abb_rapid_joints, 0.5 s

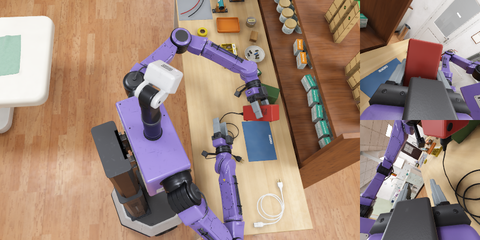R joints 34 59 111 135 8 3 -89, 375 24 133, 34 94 -6, 58 -26 -77, 52. L joints 93 34 77 83 10 -54 -46, 551 -37 203, -9 -97 -23, -85 -5 53, 64. Torso joints 745. Base. Camera -63 -408 1439, 19 36 -91, 92 -40 4
T_ROB_R: MoveAbsJ [33.6,59.1,110.9,135.2,8.5,2.7,-88.6], vmax, fine, tool0;
T_ROB_R: g_MoveTo 52.0;
T_ROB_L: MoveAbsJ [92.8,34.4,76.7,82.6,10.2,-54.3,-45.5], vmax, fine, tool0;
T_ROB_L: g_MoveTo 64.3;
Set_torso [745.3];
Set_base [0.0,0.0,0.0];

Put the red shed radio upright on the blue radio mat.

T_ROB_R: MoveAbsJ [33.6,59.2,110.9,135.3,8.5,2.6,-88.5], vmax, fine, tool0;
T_ROB_L: MoveAbsJ [105.5,12.9,60.6,72.8,-8.7,-51.7,-40.5], vmax, fine, tool0;
T_ROB_L: g_MoveTo 54.3;
